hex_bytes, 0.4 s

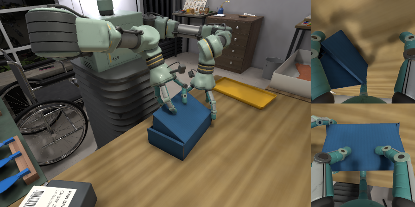R 49 368 534, 37 88 -29, -88 23 -41, 63, tips 0 -38 147, 34 19 147, -36 21 147. L 158 444 625, -11 98 -14, 60 18 78, 142, tips 0 89 142, 79 -45 140, -81 -44 140. Base. Camera 485, -3 56 83, 100 5 0

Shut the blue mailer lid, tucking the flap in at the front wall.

7E480E82282483F7FBA868008008008008008008217F67F5800800800800800800000800800800800800800800800800800800800
